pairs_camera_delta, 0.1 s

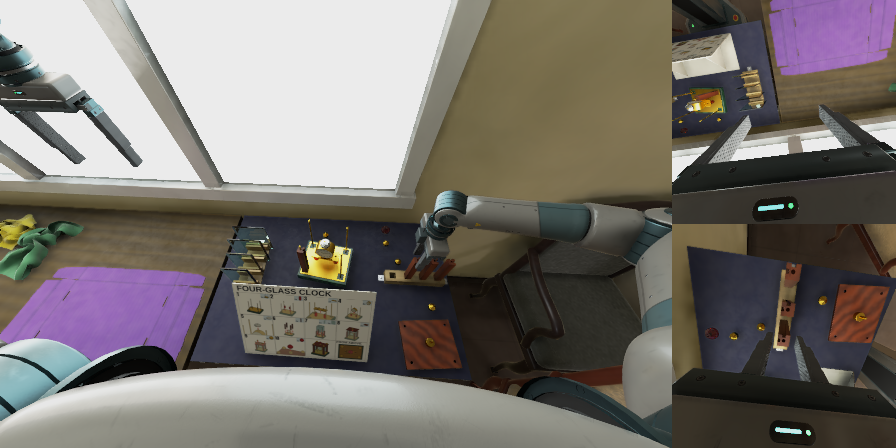R 276 117 750, 0 59 81, -7 81 -59, 42. L -521 -148 509, 0 58 81, -100 -5 4, 128. Base. Camera 1635, 0 -58 -81

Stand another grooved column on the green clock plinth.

R: position x=-1 y=+14 z=+20 rotation rx=+0.1 ry=+0.0 rz=+0.0 | L: position x=+0 y=+0 z=+0 rotation rx=+0.0 ry=+0.0 rz=+0.0 | base forward=+0 left=+0 turn_left=+0.0
